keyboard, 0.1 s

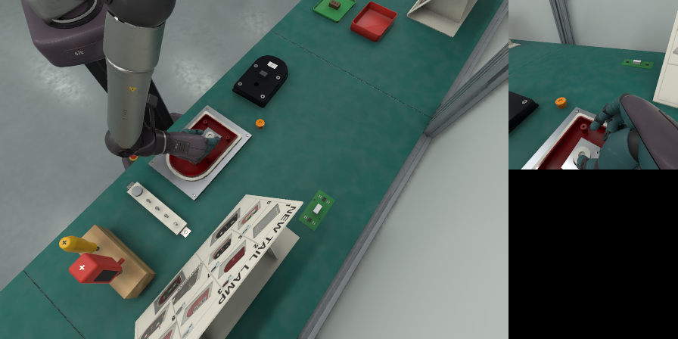R -138 686 394, 29 73 62, 91 -1 -41, 24, tips 15 20 124, 15 74 125, 6 43 74, -10 40 65, -21 39 59. Base. Camera 753, 0 92 39, 100 0 0

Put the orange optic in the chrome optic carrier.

> d19 w9 k1 q4
